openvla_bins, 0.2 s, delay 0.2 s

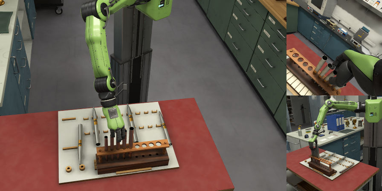R -103 161 1324, -2 72 70, 35 66 -67, 24, tips 15 27 124, 24 66 125, 6 67 125, -10 40 66. Base. Camera 2167, 6 -73 -68

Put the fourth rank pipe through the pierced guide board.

128 122 122 133 136 120 66 128 128 128 128 128 128 128 128 128 128 128 128 128 128 128
